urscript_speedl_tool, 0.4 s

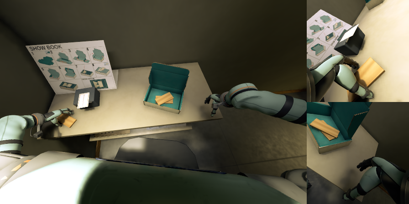R 292 493 230, -1 97 -26, 2 26 97, 73, tips 13 -4 104, 18 82 106, 3 82 105. L -535 591 204, 0 100 1, -42 1 -91, 76, tips 13 5 104, 17 -84 106, 4 -84 105. Base. Head 6 56. Camera 604, -1 88 48, 100 1 0

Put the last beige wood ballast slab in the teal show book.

speedl(in_tool([0.000, 0.000, 0.000, 0.00, 0.00, 0.00]), a=5) # right
rq_move(25) # right
set_thumb([0.000, 0.000, 0.000]) # right
set_index([0.000, 0.000, 0.000]) # right
set_middle([0.000, 0.000, 0.000]) # right
speedl(in_tool([0.000, 0.000, 0.000, 0.00, 0.00, 0.00]), a=5) # left
rq_move(58) # left
set_thumb([0.001, -0.016, 0.000]) # left
set_index([0.000, 0.015, -0.002]) # left
set_middle([0.000, 0.017, 0.000]) # left
set_base([0.000, 0.000, 0.000])
set_head([0.00, 0.00])
